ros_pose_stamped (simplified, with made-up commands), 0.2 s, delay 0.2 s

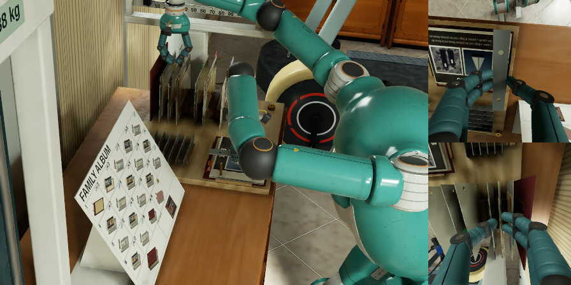R 530 -516 206, -1 1 -100, 96 -30 -1, 6, tips 0 -12 145, 12 11 147, -12 12 146. L 390 -147 103, -2 -5 -100, 26 96 -6, 20, tips 0 19 145, 12 -19 146, -12 -18 146. Base. Camera 691 1389 1104, -13 -84 -53, -99 12 5
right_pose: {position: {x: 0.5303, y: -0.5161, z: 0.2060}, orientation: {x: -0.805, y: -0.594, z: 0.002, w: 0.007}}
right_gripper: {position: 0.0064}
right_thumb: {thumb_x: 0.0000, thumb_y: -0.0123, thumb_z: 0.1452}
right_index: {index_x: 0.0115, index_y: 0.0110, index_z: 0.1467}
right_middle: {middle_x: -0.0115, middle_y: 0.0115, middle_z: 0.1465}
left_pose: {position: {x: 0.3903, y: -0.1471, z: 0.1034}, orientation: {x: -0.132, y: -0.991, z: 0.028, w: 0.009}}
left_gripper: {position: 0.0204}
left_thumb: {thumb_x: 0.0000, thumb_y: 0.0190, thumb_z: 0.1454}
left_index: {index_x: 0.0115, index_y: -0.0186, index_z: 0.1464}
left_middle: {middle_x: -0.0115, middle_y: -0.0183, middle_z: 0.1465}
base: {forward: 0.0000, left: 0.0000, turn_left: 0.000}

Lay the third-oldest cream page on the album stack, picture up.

right_pose: {position: {x: 0.5307, y: -0.5175, z: 0.1964}, orientation: {x: -0.804, y: -0.595, z: 0.001, w: 0.003}}
right_gripper: {position: 0.0063}
right_thumb: {thumb_x: 0.0000, thumb_y: -0.0129, thumb_z: 0.1460}
right_index: {index_x: 0.0115, index_y: 0.0111, index_z: 0.1468}
right_middle: {middle_x: -0.0115, middle_y: 0.0111, middle_z: 0.1469}
left_pose: {position: {x: 0.3882, y: -0.1419, z: 0.0840}, orientation: {x: -0.145, y: -0.989, z: 0.008, w: 0.010}}
left_gripper: {position: 0.0058}
left_thumb: {thumb_x: 0.0000, thumb_y: 0.0149, thumb_z: 0.1435}
left_index: {index_x: 0.0115, index_y: -0.0151, index_z: 0.1452}
left_middle: {middle_x: -0.0115, middle_y: -0.0155, middle_z: 0.1458}
